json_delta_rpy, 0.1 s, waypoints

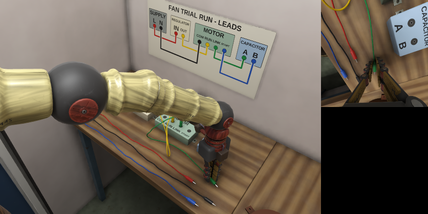R 737 -206 840, 0 -7 -100, 98 -19 1, 10. Base. Camera 264 -442 1597, 52 54 -66, 73 -69 1

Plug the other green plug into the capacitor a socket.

{"arm": {"position": {"x": 2.7, "y": 2.5, "z": 11.0}, "rotation": {"roll": -0.4, "pitch": 0.6, "yaw": 0.4}, "grip": 0.00}, "base": {"forward": -0.2, "left": 0.1, "turn_left": 0.0}}
